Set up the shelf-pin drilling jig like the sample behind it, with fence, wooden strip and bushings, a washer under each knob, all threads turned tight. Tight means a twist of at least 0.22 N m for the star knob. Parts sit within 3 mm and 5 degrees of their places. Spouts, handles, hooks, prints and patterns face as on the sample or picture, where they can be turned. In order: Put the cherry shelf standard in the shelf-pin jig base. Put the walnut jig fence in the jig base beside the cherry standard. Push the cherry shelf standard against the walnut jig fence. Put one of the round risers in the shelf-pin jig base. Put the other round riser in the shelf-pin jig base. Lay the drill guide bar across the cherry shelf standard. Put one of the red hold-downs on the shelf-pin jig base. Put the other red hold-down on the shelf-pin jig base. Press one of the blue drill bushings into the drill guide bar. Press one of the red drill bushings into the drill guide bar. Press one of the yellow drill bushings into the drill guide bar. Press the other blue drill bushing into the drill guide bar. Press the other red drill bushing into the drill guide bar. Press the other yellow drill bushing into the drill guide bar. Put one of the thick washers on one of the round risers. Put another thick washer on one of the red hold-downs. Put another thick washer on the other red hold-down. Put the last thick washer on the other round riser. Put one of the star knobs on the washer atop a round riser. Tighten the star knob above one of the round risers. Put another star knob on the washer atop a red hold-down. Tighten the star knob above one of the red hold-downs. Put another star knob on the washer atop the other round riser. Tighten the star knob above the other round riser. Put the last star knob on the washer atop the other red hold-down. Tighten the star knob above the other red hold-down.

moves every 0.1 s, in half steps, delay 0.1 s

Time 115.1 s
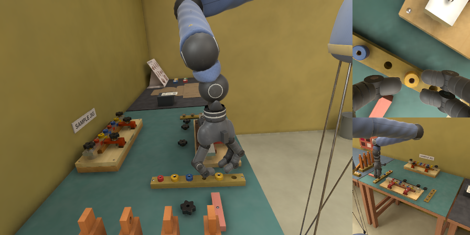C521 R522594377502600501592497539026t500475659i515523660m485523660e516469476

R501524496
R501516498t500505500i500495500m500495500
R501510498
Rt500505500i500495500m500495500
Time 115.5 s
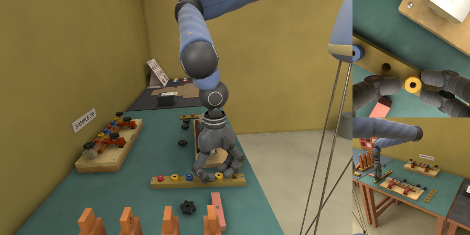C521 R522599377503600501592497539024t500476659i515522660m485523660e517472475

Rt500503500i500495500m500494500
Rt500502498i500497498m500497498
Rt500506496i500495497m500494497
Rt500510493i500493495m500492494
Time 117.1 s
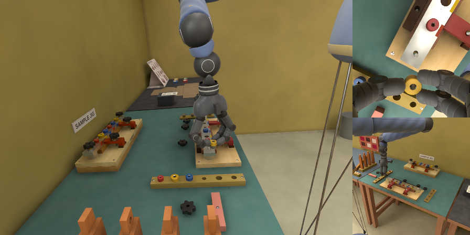C521 R522581401504600501593496537015t500481658i515517660m485518660e523450498

R499496602501504498500
R499508597501504496500
R500518589501504496500e563522578
R501524562e547528553
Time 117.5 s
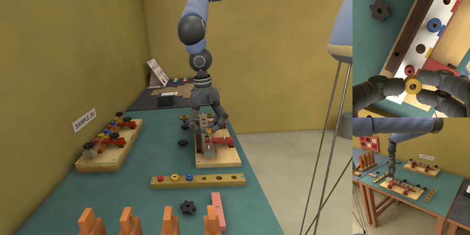C521 R521581423506600500594495534015t500481658i515517660m485518660e535448518

R501526532e525522526
R499516508e507508509
R500504500
hold
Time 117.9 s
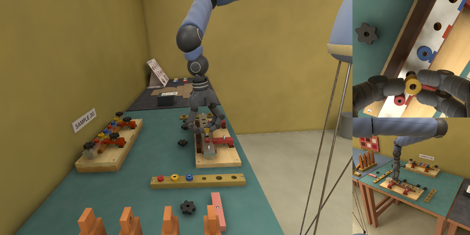C521 R521586433507600500594494533015t500481658i515517660m485518660e542452525

hold
R503498499
R503502499502502501500
R501504496504502499500
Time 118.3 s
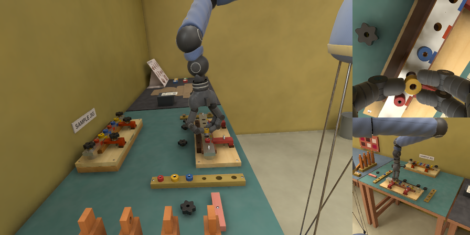C521 R521586433507600500594494533015t500481658i515517660m485518660e542452525

R501504496
R501506498503500499500
R503508499
R503506499
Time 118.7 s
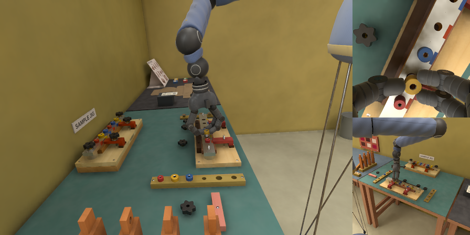C521 R521588433507600503594492532015t500481658i515517660m485518660e540453523

R503506499
R501508498
R501510496
R501508496
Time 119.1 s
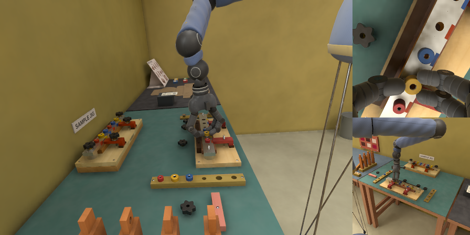C521 R521590433507600503594492532015t500481658i515517660m485518660e540454522

Ri500491495m500489494
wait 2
Rt500505498i500495498m500494497
R501498498t500501500i500500501m500499500
Rt500498500i500502500m500502500
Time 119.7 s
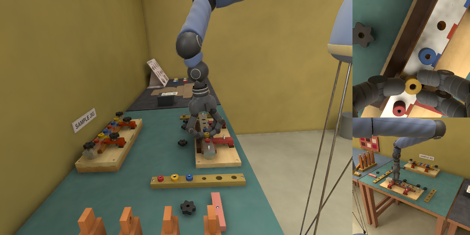C521 R521591433507600503594492532015t500480658i515517660m485518660e540455522

Rt500497500i500503500m500503500
Rt500496500i500504500m500504500
R503494497t500496500i500504500m500504500
R501478496t500498500
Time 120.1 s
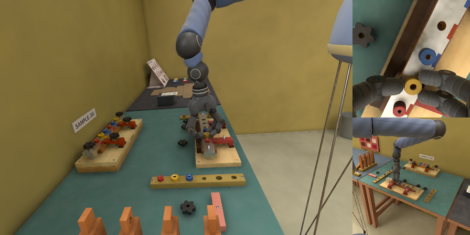C521 R521591433507600503594492532022t500477658i515520660m485522661e540455522

R503464499i500502500
R516472504
R531486507t500500501i500501500
R533502508
